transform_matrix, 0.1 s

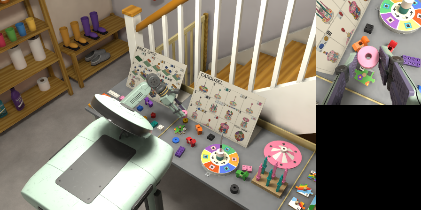R 678 75 170, 17 -61 -77, -96 -26 0, 39. Base. Camera -459 -636 1448, 59 45 -67, 56 -82 -6
matrix: 0.202 -0.965 0.169 0.678 -0.745 -0.263 -0.613 0.075 0.635 -0.002 -0.772 0.170; gripper: 0.039
base: 0.000 0.000 0.000

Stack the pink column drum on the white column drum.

matrix: 0.200 -0.966 0.166 0.663 -0.741 -0.260 -0.619 0.028 0.641 0.001 -0.768 0.201; gripper: 0.031
